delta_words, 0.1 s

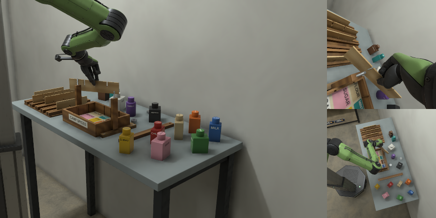R -302 397 1547, 33 94 2, 16 -7 98, 0, tips 15 39 124, 23 53 125, 7 53 125, -10 43 55. Base. Camera 557, 1 32 95, 100 -4 0

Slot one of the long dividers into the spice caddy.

R right 12 up 1 near 9 tipaway 1 cw 7t501513495i499494498m499494497r500500500 B500500500
